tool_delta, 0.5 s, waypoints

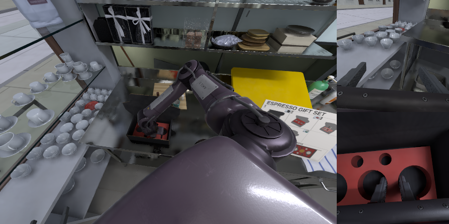R -80 705 379, 6 91 41, 99 0 -14, 25. L -512 667 -62, -36 29 89, 93 4 36, 110. Base. Head -42 52. Camera 1576, 0 79 61, 100 0 0

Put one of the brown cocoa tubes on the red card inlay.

R499500500500501499515 L500500500 B500500500 E500500
